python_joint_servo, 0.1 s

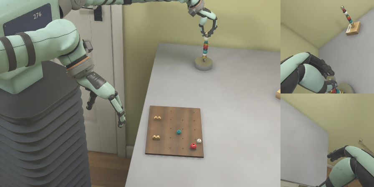R joints 100 66 -79 118 -135 90 -129, 483 -145 309, 0 0 -100, 100 0 0, 81, tips 13 -10 103, 18 89 104, 3 90 105. L joints 6 72 12 99 76 -100 82, 426 581 196, 0 0 -100, -69 -72 0, 10, tips 13 -26 104, 20 -48 105, 5 -51 105. Torso joints 317. Base. Camera 923 -671 875, -44 67 -60, 84 55 0
right.servo_j([1.750, 1.160, -1.385, 2.054, -2.359, 1.568, -2.250])
right.gripper.move(0.081)
right.move_thumb(0.013, -0.010, 0.103)
right.move_index(0.018, 0.089, 0.104)
right.move_middle(0.003, 0.090, 0.105)
left.servo_j([0.105, 1.259, 0.206, 1.735, 1.324, -1.747, 1.429])
left.gripper.move(0.010)
left.move_thumb(0.013, -0.026, 0.104)
left.move_index(0.020, -0.048, 0.105)
left.move_middle(0.005, -0.051, 0.105)
torso.move(0.317)
base.move(0.000, 0.000, 0.000)

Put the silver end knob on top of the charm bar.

left.servo_j([0.080, 1.288, 0.242, 1.651, 1.318, -1.763, 1.470])
left.gripper.move(0.000)
left.move_thumb(0.014, -0.037, 0.101)
left.move_index(0.019, -0.043, 0.104)
left.move_middle(0.005, -0.046, 0.103)
